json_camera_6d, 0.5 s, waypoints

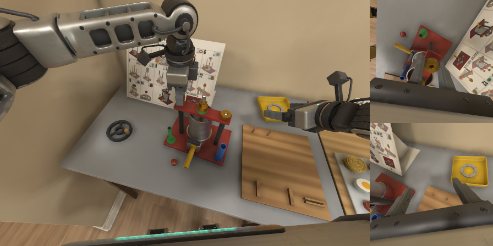R 306 -42 467, -22 -19 96, 95 -25 18, 89. L -13 -78 450, -1 59 81, 12 -80 59, 28. Base. Head -4 54. Camera 528, 0 -59 -81
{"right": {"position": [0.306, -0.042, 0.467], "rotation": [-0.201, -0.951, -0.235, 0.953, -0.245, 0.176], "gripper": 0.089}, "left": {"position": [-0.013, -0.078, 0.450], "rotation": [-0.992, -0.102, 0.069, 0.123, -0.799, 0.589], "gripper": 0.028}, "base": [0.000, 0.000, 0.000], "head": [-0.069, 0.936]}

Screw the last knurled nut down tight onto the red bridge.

{"right": {"position": [0.307, -0.042, 0.466], "rotation": [-0.205, -0.950, -0.234, 0.952, -0.249, 0.180], "gripper": 0.089}, "left": {"position": [-0.013, -0.070, 0.461], "rotation": [-0.992, -0.102, 0.069, 0.123, -0.799, 0.589], "gripper": 0.000}, "base": [0.000, 0.000, 0.000], "head": [-0.070, 0.936]}
